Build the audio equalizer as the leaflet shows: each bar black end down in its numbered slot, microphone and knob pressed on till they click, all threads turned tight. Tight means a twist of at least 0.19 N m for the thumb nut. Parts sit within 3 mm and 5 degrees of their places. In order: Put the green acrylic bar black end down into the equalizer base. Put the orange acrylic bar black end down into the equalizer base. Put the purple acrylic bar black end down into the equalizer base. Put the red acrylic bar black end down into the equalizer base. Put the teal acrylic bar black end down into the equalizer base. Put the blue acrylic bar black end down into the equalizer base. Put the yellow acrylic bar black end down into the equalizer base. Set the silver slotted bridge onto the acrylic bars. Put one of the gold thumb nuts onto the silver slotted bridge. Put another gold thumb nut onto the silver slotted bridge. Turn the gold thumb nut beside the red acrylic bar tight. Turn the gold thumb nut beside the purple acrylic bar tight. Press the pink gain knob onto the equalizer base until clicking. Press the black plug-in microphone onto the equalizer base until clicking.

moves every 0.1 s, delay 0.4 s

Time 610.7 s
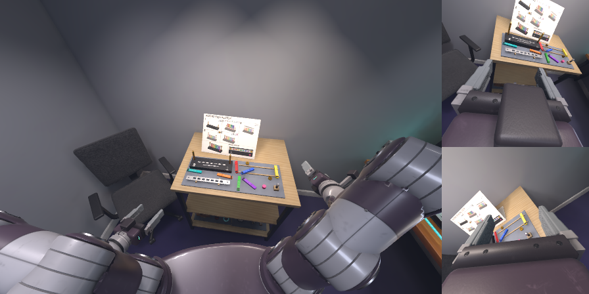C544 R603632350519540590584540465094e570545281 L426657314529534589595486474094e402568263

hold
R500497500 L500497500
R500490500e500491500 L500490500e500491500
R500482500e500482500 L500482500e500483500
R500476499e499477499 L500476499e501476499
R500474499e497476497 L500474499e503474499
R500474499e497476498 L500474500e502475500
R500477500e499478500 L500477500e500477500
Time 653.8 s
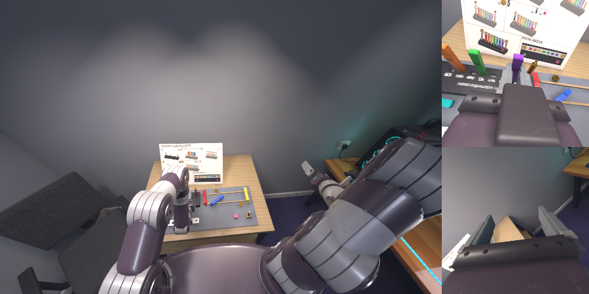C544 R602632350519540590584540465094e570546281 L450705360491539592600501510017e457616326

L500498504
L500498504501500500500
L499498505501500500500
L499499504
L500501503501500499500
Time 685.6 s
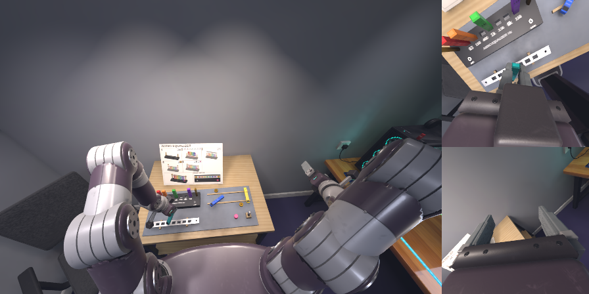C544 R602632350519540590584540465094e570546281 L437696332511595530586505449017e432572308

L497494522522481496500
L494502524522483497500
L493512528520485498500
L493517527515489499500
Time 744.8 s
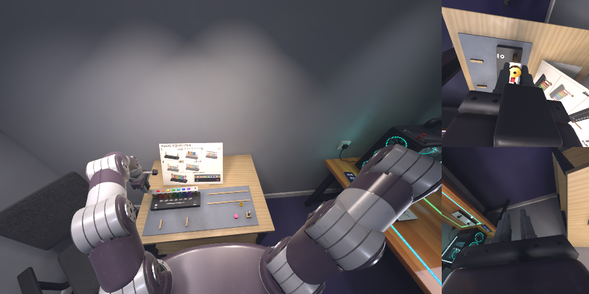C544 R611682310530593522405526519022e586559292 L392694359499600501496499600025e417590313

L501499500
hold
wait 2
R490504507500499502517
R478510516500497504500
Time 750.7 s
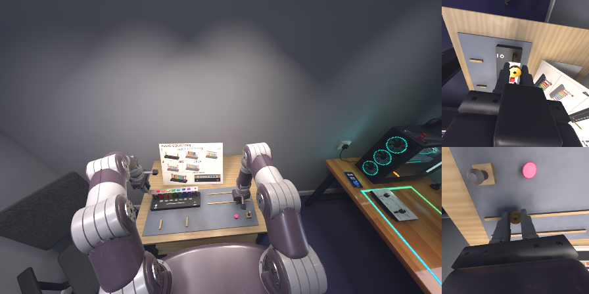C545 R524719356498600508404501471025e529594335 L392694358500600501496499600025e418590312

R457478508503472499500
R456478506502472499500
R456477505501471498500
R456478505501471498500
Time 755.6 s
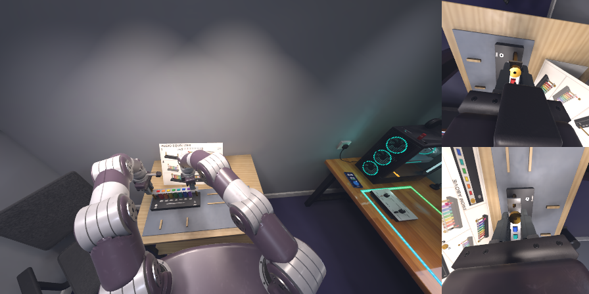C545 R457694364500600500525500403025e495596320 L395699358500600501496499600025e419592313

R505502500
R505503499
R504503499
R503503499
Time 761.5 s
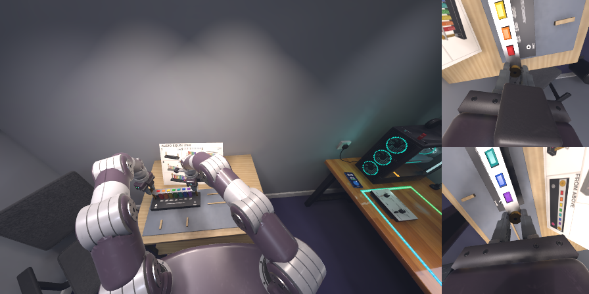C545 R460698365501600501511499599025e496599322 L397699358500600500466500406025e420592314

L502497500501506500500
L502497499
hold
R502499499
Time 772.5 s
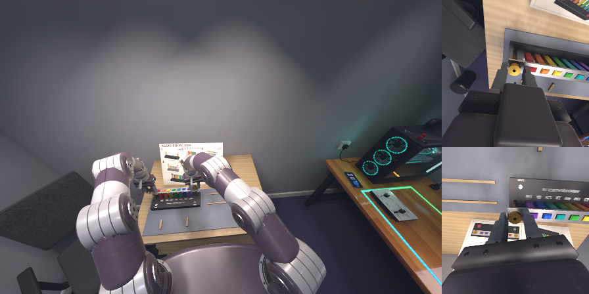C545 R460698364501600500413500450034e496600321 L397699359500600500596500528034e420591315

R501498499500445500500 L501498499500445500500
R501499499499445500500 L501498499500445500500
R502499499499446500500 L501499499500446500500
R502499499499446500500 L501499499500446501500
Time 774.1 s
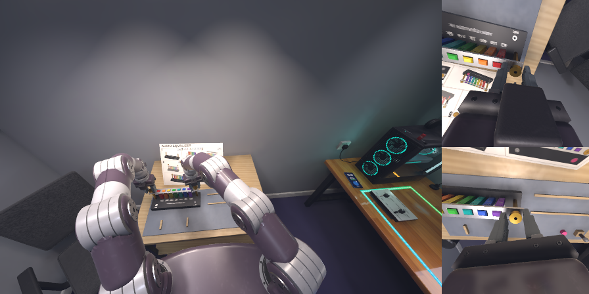C545 R460699365501600501593499537034e496600321 L397699359500600500401500486034e420593314

R501499499501523500500 L501499499500523500500
R501499499501543500500 L501499499500543500500
R501499499501553500500 L503498498500553500500
R501499499501556500500 L503498498500555499500
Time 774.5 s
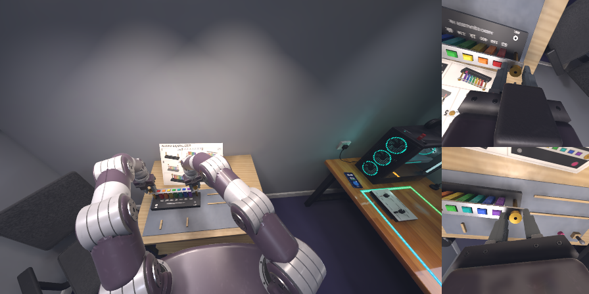C545 R460699364501600501593499538034e496600321 L397699359500600500401500485034e420593314

R501499499502556500500 L503499498500556499500
R501499499502555500500 L503499498500556499500
R501499499501555501500 L504499498500555499500
R501499499501556501500 L504499498499556499500
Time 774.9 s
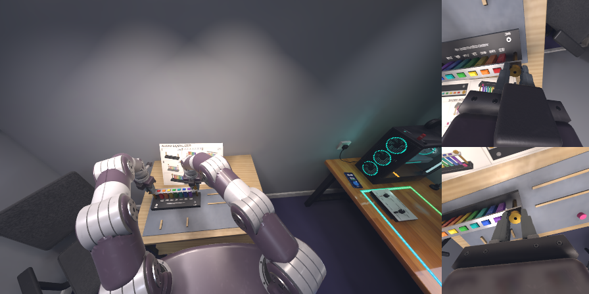C545 R461699364501600501599499488025e496600321 L396699359499600500406499535025e420593314

R501499499501555500500 L504499498499555499500
R501499499502554500500 L504499497499555499500
R501499499502554500500 L504499497500555499500
R501499499502554501500 L504499497499555499500
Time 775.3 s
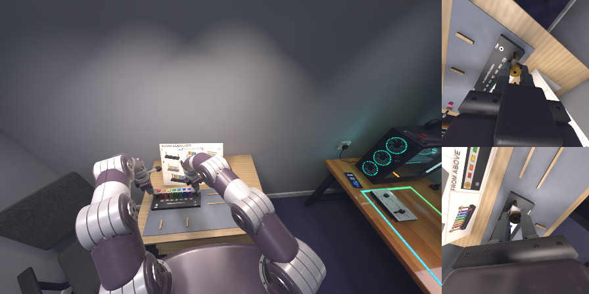C545 R461699364502600501559500419025e496600321 L396699359500600500461499592025e420593314

R501499499501555501500 L503499497499556499500
R501499499501555500500 L502499497499556499500
R501499499501555500500 L501499498500555499507
R501499499502555500500 L502499499500554500500
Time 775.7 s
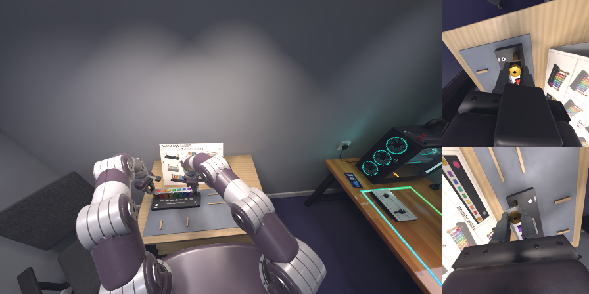C545 R461699364502600500473501404025e496600321 L397699359500600501548500588026e420593314

R501499499502554500500 L502499499500554500500
R501499499501554500500 L502499499500555500500
R501499499501555501500 L503499499500555500500
R501499499501556501500 L503499499500555499500
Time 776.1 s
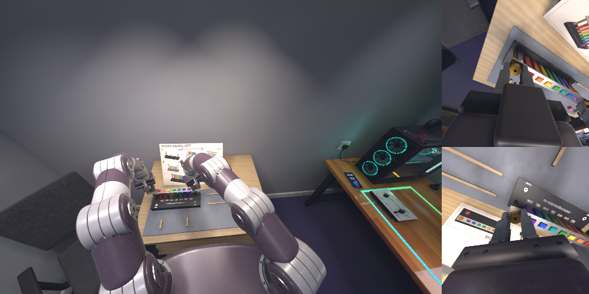C545 R460699364501600500412501453025e496600321 L396699359500600499597500525025e420593314

R501499499501555500500 L503499499500555499500
R500499499501552500500 L503499498500553499500
R500499499501539500500 L504499498500540500500
R500499499501526501500 L504499498500526500500
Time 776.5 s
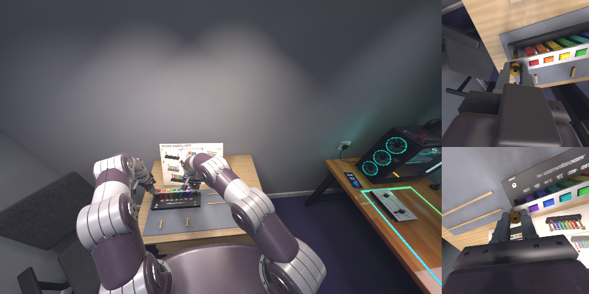C545 R461699365501600501402501522025e496600321 L396700359499600500590500456025e420593315

R501499499501520501500 L504499498499520499500
R501499499501518501500 L504499498499518499500
R501499499501518500500 L504499497500518499500
R501499499501518500500 L504499497500518499500
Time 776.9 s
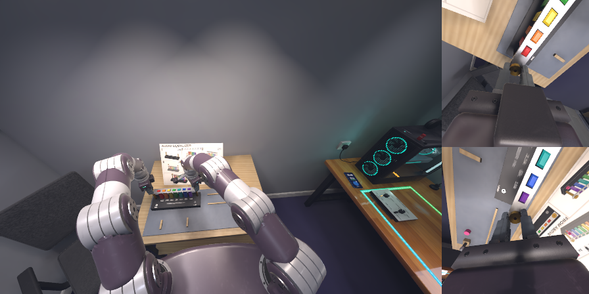C545 R461699364502600500441501581025e496601321 L396700359499600500538500408025e420593315

R501499499501518501500 L504499497499518499500
R501499499501518501500 L504499497499518499500
R501499499501518500500 L504499497499518499500
R501499499501518500500 L504499497500518499500
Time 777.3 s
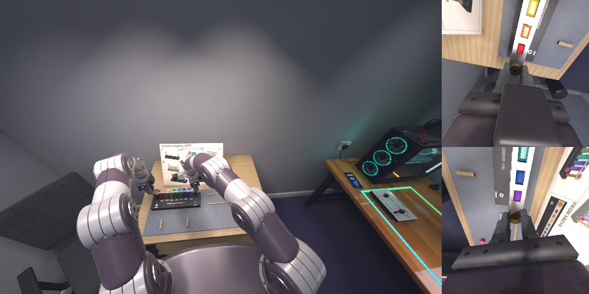C545 R461699364501600500466500594025e496600321 L396700359499600500511500401025e420593315

R501499499501518500500 L504499497500518499500
R501498499501520501500 L504499497499520500500
R501499499501533501500 L504499497499533500500
R501499499501543500500 L504499497499543499500
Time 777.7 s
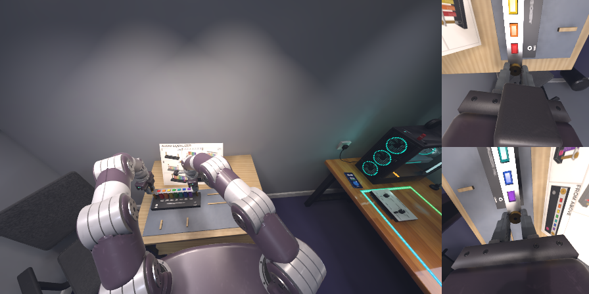C545 R461699364501600500495500600025e496600321 L396700359499600500481500402025e420592314

R501499499501531500500 L503499497499531499500
R501498499501512500500 L503499496500512499500
hold
hold
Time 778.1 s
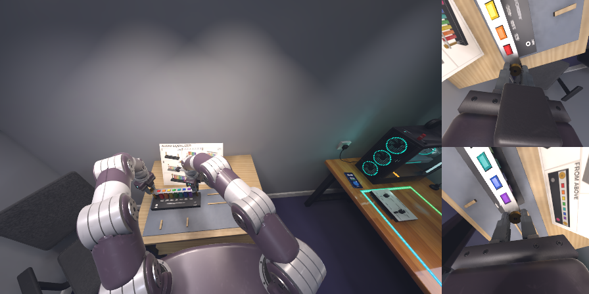C545 R461699364501600500527499596025e497600321 L396700359499600500451499413025e420592315

L501498499500500500500
hold
hold
hold
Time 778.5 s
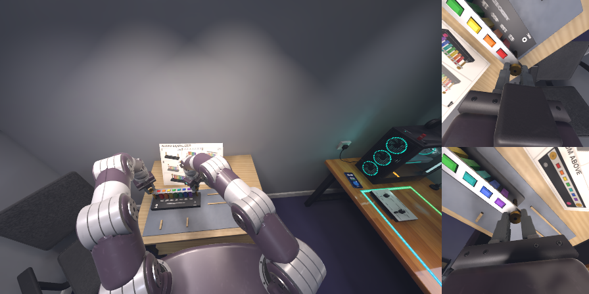C545 R461699364501600500553499585025e496600321 L396699359499600501429500430025e420592314

R501498499500477500510 L502499497499477499510
R501498499500455500509 L503499497500454499509
R501499498499446500500 L503499497500445500500
R501500498499445500500 L502498499500445500500
R501500499499445501500 L501499499500445500500
R501499499498445501500 L501499500501446500500
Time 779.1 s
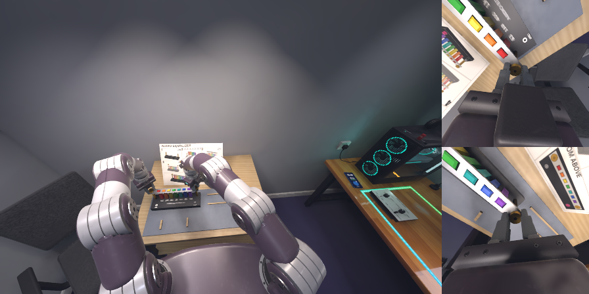C545 R460699364501600501542499591036e496600321 L396700359500600500437500422033e419593315

R502499499498445500500 L501499499501446500500
R502499499499446500500 L501498499501445500500
R501499499499446500500 L501498499500445500500
R501499498499445500500 L502499499500445499500
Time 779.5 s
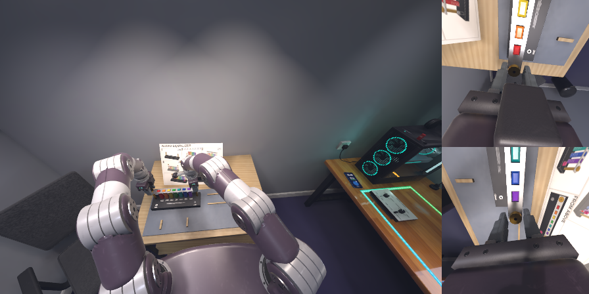C545 R460699364501600501464499593034e496600321 L397700359500600500513500401034e419592315

R501499499499445501500 L501499499501446500500
R502499499499446501500 L501499499501446500500
R502499499499445500500 L501499499500445500500
R501499498499446500500 L501499499500446499500
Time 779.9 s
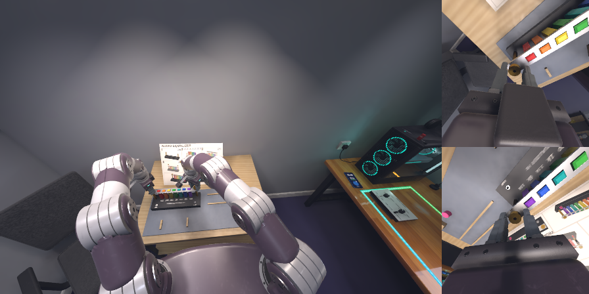C545 R460699365501600500408501538034e496601321 L396699359500600501581501441034e419592314

R501499499499446500500 L501498499501446500500
R501499499499445500500 L501498499501445500500
R502499499499445500500 L501499499501445500500
R502498499499445500500 L501499499500445500500
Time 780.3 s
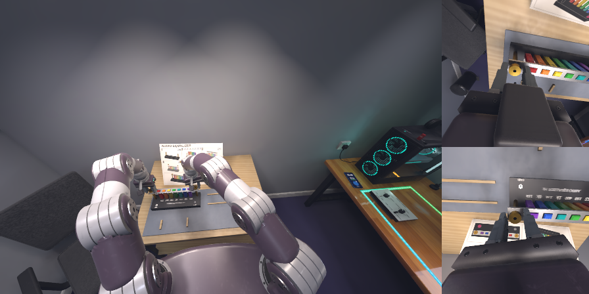C545 R460699364501600500413501450034e496601321 L396700359499600501596501528034e419592315

R501498499499446501500 L501499499500446500500
R501499499499445501500 L501498499501445500500
R501499499499446500500 L501498499501446500500
R501499499499445500500 L501498499501445500500
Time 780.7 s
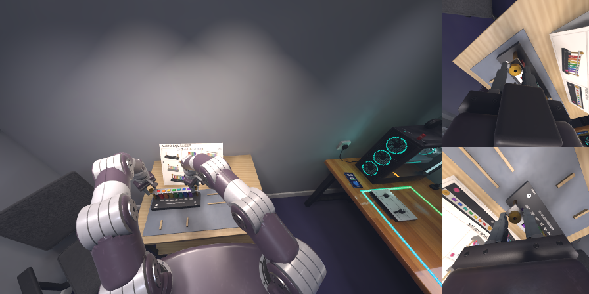C545 R460699364502600500467500406034e496601321 L396700359498600502555500584034e420591315

R501499499499445501500 L501499499501445500500
R501499499499445501500 L501499499501445500500
R502499499500445501500 L502499499501445500500
R501499499500446500500 L502499498501446500500
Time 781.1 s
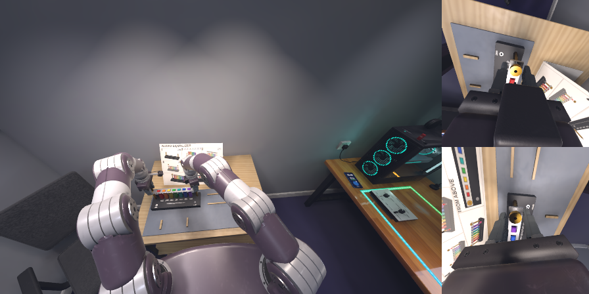C545 R460699364502600500545499411034e496601321 L396699359498600500478499598034e420592315

R501499499499446500500 L501499498500446500500
R501499498499449500500 L501498499500449500500
R502499499499468501500 L501498499500468500500
R501499499500488501500 L501499499500488500500
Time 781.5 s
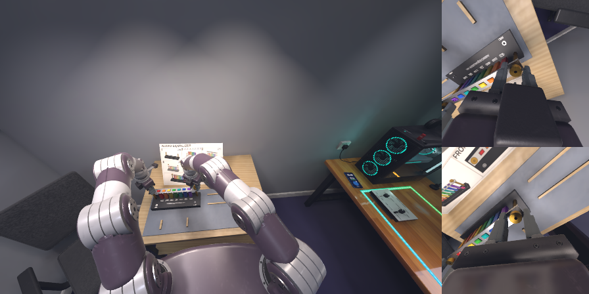C545 R460699364501600501598499481034e496601321 L397700359498600500409498542034e420592315

hold
hold
R502499499500523500488 L501499499500523500488
R502499499501545500500 L502499499500546500500
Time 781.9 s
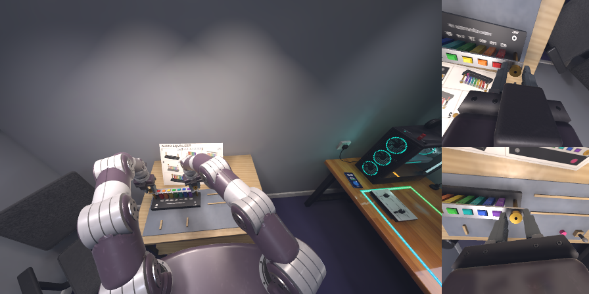C545 R460699364501600501592499538034e496601321 L397699359499600499401499485034e420592315

R501499499501554500500 L502499499500554499500
R501499499501555500500 L502499498500555499500
R500499499501555500500 L503499498500555499500
R500499499501555500500 L503499498499555499500
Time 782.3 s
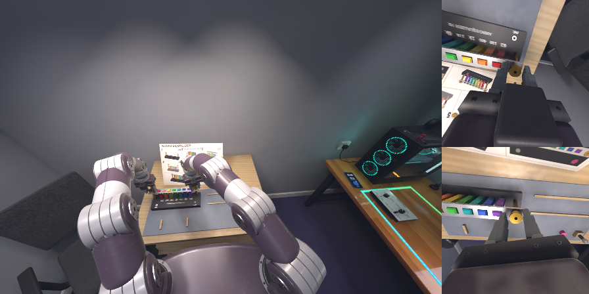C545 R460699364501600501596499527029e496601321 L396700359499600499400499497026e420592315

R500499499501554500500 L503499498499555499500
R500499499501554501500 L503499498499555499500
R500499499502555501500 L504499498499555498500
R500499499502555500500 L504499497499555498500
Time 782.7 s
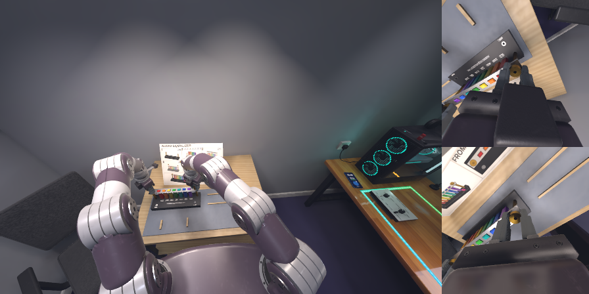C545 R461699364501600500586499449025e496601321 L396700359499600500429499570025e420592315

R500499499501554500500 L503499497499555499500
R500499499501554501500 L502499497499555499500
R500499499502555501500 L502499497499555499500
R500499499502555500500 L502499498499555500500
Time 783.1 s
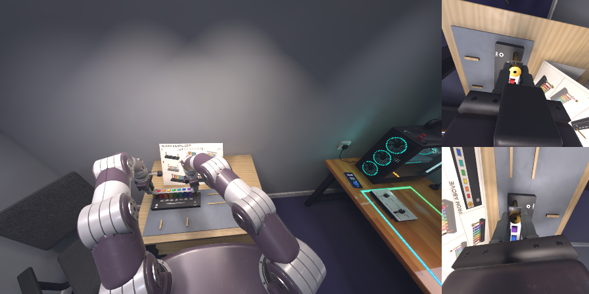C545 R461699364501600500523500403025e496601321 L396700359499600500502500600026e420592315

R500499499501555500500 L502499498499555500500
R500499499501554501500 L502499498499554499500
R500499499502554501500 L502499498499555499500
R500499499502554501500 L502499498499555499500
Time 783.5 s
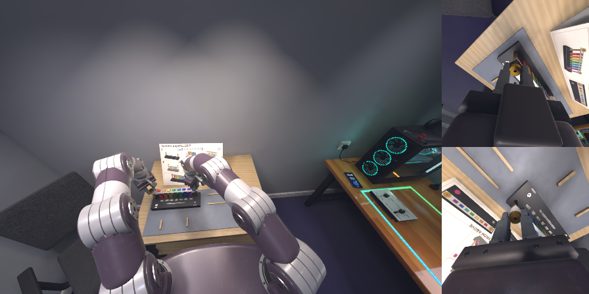C545 R460699364501600501446501416025e496601321 L396700359500600500573500568025e419592315

R500499499501555501500 L502499498499556500500
R500499499501552501500 L502499498499552500500
R501499499501540501500 L503499498500540499500
R501499499501526501500 L503499498500526499500
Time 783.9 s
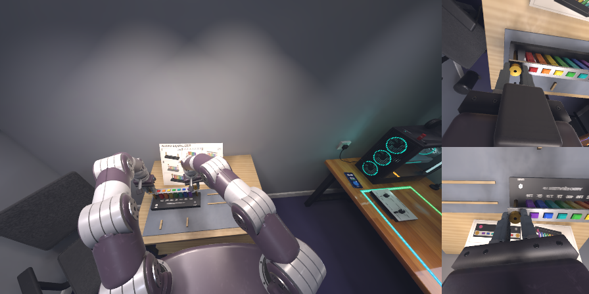C545 R460699364501600501402501481025e496601321 L396700359500600499600500494025e419592315

R500499499501519500500 L503499498499519499500
R500499499501518500500 L503499498499518500500
R500499499500518501500 L503499498500518500500
R500499499500518501500 L503499498500518499500
